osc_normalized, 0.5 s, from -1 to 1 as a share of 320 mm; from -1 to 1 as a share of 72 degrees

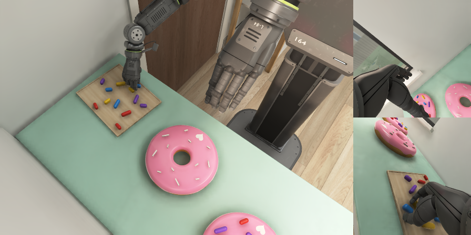R 387 -508 823, 0 0 -100, 87 49 0, 15, tips 12 20 105, 12 58 105, 5 37 63, -8 34 56, -18 33 50. L 515 -90 1325, 0 0 -100, -100 0 0, 81, tips 13 10 103, 18 -89 104, 3 -90 105, -11 -90 102, -24 -88 86. Base. Camera 783 14 1683, -38 -31 -87, -63 77 1

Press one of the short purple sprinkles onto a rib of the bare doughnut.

[0.001, 0.000, -0.002, 0.000, 0.000, 0.000, 0.63, 0.000, 0.000, 0.000, 0.000, 0.000, 0.000, 0.000, 0.000, 0.000, 0.000, 0.000, 0.000, 0.000, 0.000, 0.000, -0.001, 0.001, 0.000, 0.000, 0.000, 0.000, -1.00, 0.000, 0.000, 0.000, 0.000, 0.000, 0.000, 0.000, 0.000, 0.000, 0.000, 0.000, 0.000, 0.000, 0.000, 0.000, 0.000, 0.000, 0.000]
